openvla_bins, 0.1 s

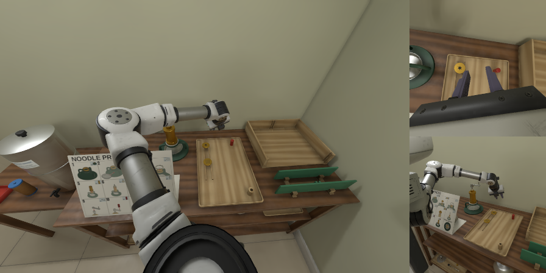R 71 -59 784, 4 21 98, 91 -42 5, 36. Base. Camera 704, 0 -73 -69

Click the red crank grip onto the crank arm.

141 138 138 136 132 141 84 128 128 128
